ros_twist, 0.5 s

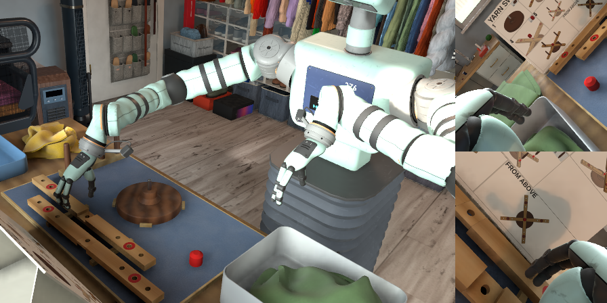R 639 -346 70, 0 -1 -100, 100 3 0, 52, tips 13 7 105, 18 71 106, 4 72 105. L 394 76 205, 0 -1 -100, -100 1 0, 81, tips 13 10 103, 18 -89 104, 3 -90 105. Base. Camera 1075 446 678, -69 -56 -46, -66 74 9

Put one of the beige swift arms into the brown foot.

right_twist: {linear: {x: -0.001, y: -0.001, z: -0.048}, angular: {x: 0.01, y: -0.01, z: 0.00}}
right_gripper: {position: 0.035}
right_thumb: {thumb_x: 0.000, thumb_y: 0.011, thumb_z: 0.000}
right_index: {index_x: 0.000, index_y: -0.015, index_z: 0.000}
right_middle: {middle_x: 0.000, middle_y: -0.015, middle_z: 0.000}
left_twist: {linear: {x: 0.000, y: 0.000, z: 0.000}, angular: {x: 0.00, y: 0.00, z: 0.00}}
left_gripper: {position: 0.081}
left_thumb: {thumb_x: 0.000, thumb_y: 0.000, thumb_z: 0.000}
left_index: {index_x: 0.000, index_y: 0.000, index_z: 0.000}
left_middle: {middle_x: 0.000, middle_y: 0.000, middle_z: 0.000}
cmd_vel: {linear: {x: 0.000, y: 0.000}, angular: {z: 0.000}}
